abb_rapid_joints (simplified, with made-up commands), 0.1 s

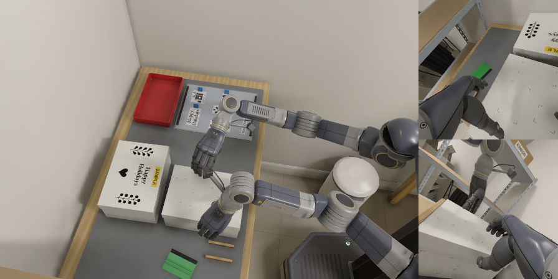R joints 35 70 -43 45 106 -78 -70, 660 -204 147, 21 48 -85, 35 78 53, 62, tips 15 8 124, 21 85 125, 4 86 125, -12 86 122, -27 88 109. L joints -45 86 57 43 -72 -89 59, 640 -40 142, -5 -37 -93, -65 -69 32, 96, tips 15 12 123, 21 -106 124, 4 -106 125, -13 -107 122, -28 -104 102. Torso joints 523. Base. Camera 650 366 1209, 1 -55 -84, -100 -2 1
T_ROB_R: MoveAbsJ [35.2,70.3,-43.1,44.5,106.0,-78.4,-70.1], v10, fine, tool0;
T_ROB_R: g_MoveTo 62.2;
T_ROB_R: Set_thumb [14.6,8.2,124.1];
T_ROB_R: Set_index [21.0,85.2,125.5];
T_ROB_R: Set_middle [4.1,85.6,125.4];
T_ROB_R: Set_ring [-12.4,86.3,121.7];
T_ROB_R: Set_little [-27.4,87.6,109.4];
T_ROB_L: MoveAbsJ [-44.6,86.3,57.2,42.9,-71.6,-88.9,58.7], v10, fine, tool0;
T_ROB_L: g_MoveTo 96.0;
T_ROB_L: Set_thumb [15.1,12.0,123.1];
T_ROB_L: Set_index [21.1,-105.7,124.2];
T_ROB_L: Set_middle [4.0,-106.2,125.3];
T_ROB_L: Set_ring [-12.5,-106.9,121.5];
T_ROB_L: Set_little [-28.1,-104.4,102.2];
Set_torso [523.4];
Set_base [0.0,0.0,0.0];

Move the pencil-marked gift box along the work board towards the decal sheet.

T_ROB_R: MoveAbsJ [34.7,68.6,-43.3,45.3,105.3,-77.3,-70.7], v150, fine, tool0;
T_ROB_R: g_MoveTo 62.5;
T_ROB_R: Set_thumb [14.6,7.9,124.0];
T_ROB_R: Set_index [21.0,84.9,125.5];
T_ROB_R: Set_middle [4.0,85.0,125.4];
T_ROB_R: Set_ring [-12.5,86.1,121.7];
T_ROB_L: MoveAbsJ [-45.3,84.9,57.2,42.5,-71.1,-87.8,60.2], v150, fine, tool0;
